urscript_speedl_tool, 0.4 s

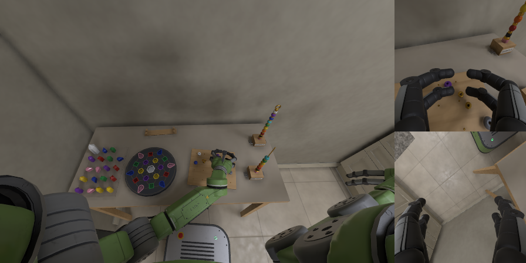R 646 592 158, 0 100 0, -83 0 56, 126, tips 18 -74 147, 18 74 147, -18 74 147, -18 -74 147. L 140 740 382, 26 53 81, 95 0 -31, 20, tips 18 18 130, 18 -18 130, -18 -18 130, -18 18 130. Base. Camera 812, 0 81 58, 100 0 0

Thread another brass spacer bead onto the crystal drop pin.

speedl(in_tool([0.000, 0.000, 0.000, 0.00, 0.00, 0.00]), a=5) # right
rq_move(0) # right
set_thumb([0.000, 0.000, 0.000]) # right
set_index([0.000, 0.000, 0.000]) # right
set_middle([0.000, 0.000, 0.000]) # right
set_ring([0.000, 0.000, 0.000]) # right
speedl(in_tool([-0.068, 0.005, 0.043, -0.01, -0.02, -0.02]), a=5) # left
rq_move(215) # left
set_thumb([0.000, 0.000, 0.000]) # left
set_index([0.000, 0.000, 0.000]) # left
set_middle([0.000, 0.000, 0.000]) # left
set_ring([0.000, 0.000, 0.000]) # left
set_base([0.000, 0.000, 0.000])
